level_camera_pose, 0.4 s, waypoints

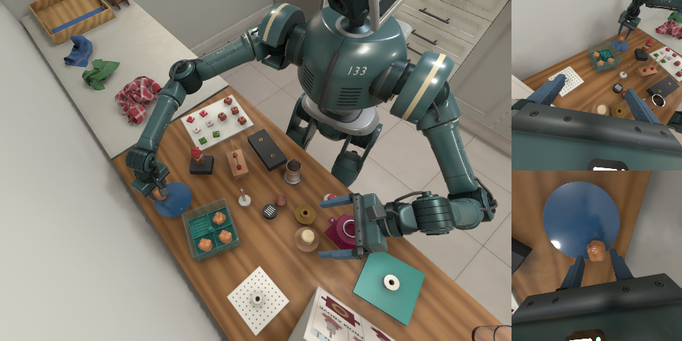R -395 811 378, -16 99 0, -55 -9 -83, 46. L 118 598 172, -83 56 6, 14 10 99, 110. Base. Camera 866, -6 88 48, 100 7 0
R401703344484599500445491417046 L529649293417556506514510599110 B500500500

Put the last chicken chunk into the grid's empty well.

R401710344484599500445491417046
